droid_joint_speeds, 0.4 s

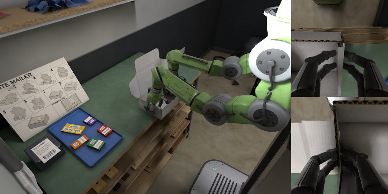R joints -12 6 41 51 42 -121 -35, 542 -95 17, 0 0 -100, 2 100 0, 0, tips 18 -6 146, 18 6 146, -18 7 145, -18 -5 145. L joints -9 -14 60 56 35 -112 -48, 530 135 41, 17 1 -98, 5 100 1, 13, tips 18 15 144, 18 -14 144, -18 -14 144, -18 12 143. Torso joints 751. Base. Camera 92 735 727, 49 -61 -62, -79 -61 -4

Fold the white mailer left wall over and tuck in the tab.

[0.00, 0.00, 0.00, 0.00, 0.00, 0.00, 0.00, 1.00, 0.000, 0.000, 0.000, 0.000, 0.000, 0.000, 0.000, 0.000, 0.000, 0.000, 0.000, 0.000, 0.00, 0.00, 0.00, 0.00, 0.00, 0.00, 0.00, 1.00, 0.000, -0.024, -0.006, 0.000, 0.024, -0.009, 0.000, 0.025, -0.009, 0.000, -0.026, -0.011, 0.000, 0.000, 0.000, 0.000]
